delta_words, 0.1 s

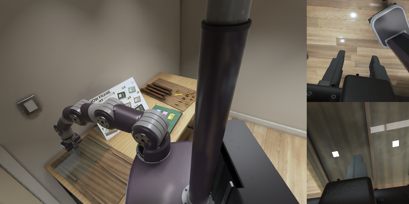R -537 799 613, -1 100 0, 56 1 83, 0. L -288 549 -77, -1 100 -1, 65 1 76, 50. Base. Camera 870, -6 60 80, 100 9 0

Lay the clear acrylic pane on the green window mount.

R right 1 down 5 away 3 tipaway 0 L right 0 B500500500
